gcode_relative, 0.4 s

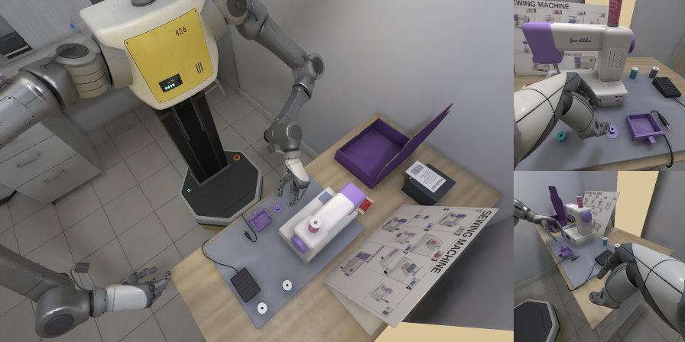R 516 -392 164, -35 48 -80, 81 59 -1, 17, tips 15 27 134, 16 74 135, 6 47 80, -11 43 71. L 552 68 86, 9 -59 -80, -99 -16 0, 22, tips 14 -24 134, 16 -77 136, 7 -47 80, -11 -44 71. Base. Camera 805 -187 901, -44 26 -86, 62 78 -8

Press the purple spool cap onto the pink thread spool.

T2 G91 G1 X-14.0 Y1.4 Z-29.8 A0.9 B0.1 C-1.7 S21.7
